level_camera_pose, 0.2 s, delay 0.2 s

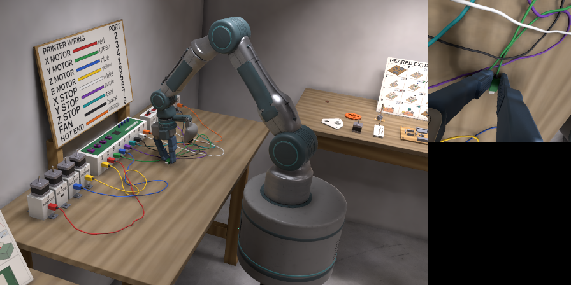R -104 847 1586, 15 99 -5, 92 -16 -37, 14. Base. Camera 1701, 3 43 90, 100 -7 0
R474712646515599495592484463014 B500500500

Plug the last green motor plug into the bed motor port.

R471708639515599494591484462006
